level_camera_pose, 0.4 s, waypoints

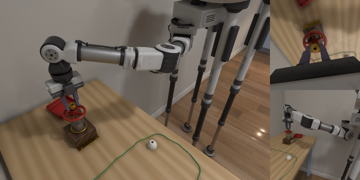R -245 461 498, 0 100 0, 79 0 62, 28. Base. Camera 1502, -1 62 78, 100 2 0
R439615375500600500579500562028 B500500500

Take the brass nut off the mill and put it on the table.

R440608375500600500596500529018
